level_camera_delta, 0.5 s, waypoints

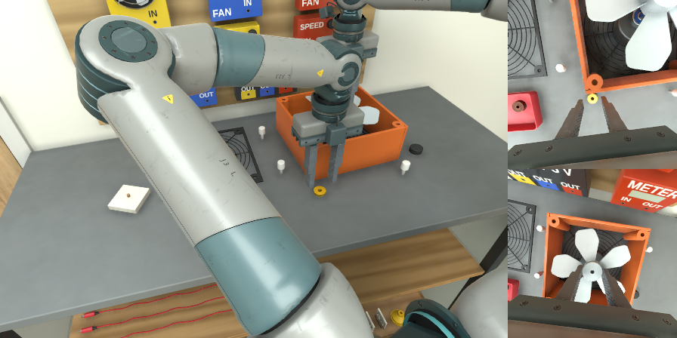R 188 427 721, 0 100 0, 96 0 29, 47. L 123 500 534, 0 100 0, 96 0 29, 43. Base. Camera 546, -3 66 75, 100 5 0

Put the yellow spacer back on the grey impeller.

R501518500500500499490 L501515500500499500500 B500500500
